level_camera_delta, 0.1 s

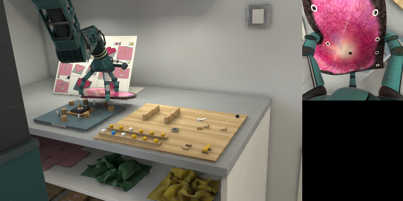R -228 382 1271, -13 98 -12, -58 -17 -79, 148, tips 0 -90 148, 76 44 149, -74 43 150. Base. Camera 1314, -2 32 95, 100 7 0

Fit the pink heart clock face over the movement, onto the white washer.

R481483488507496494497t500523506i478481507m522481506 B500500500
